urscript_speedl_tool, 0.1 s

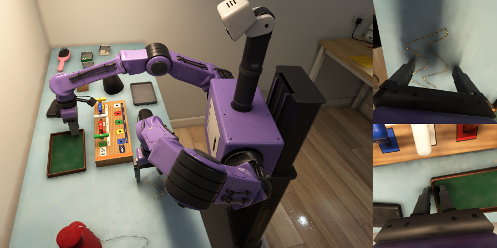R -395 743 785, 0 100 0, 30 0 -95, 26. L -71 751 578, 0 100 0, -97 0 -23, 91. Base. Camera 768, 4 66 75, 100 -6 0

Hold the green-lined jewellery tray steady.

speedl(in_tool([0.000, 0.000, 0.000, 0.00, 0.00, 0.00]), a=5) # right
rq_move(185) # right
speedl(in_tool([-0.001, -0.001, 0.015, 0.00, 0.00, 0.00]), a=5) # left
rq_move(8) # left
set_base([0.000, 0.000, 0.00])
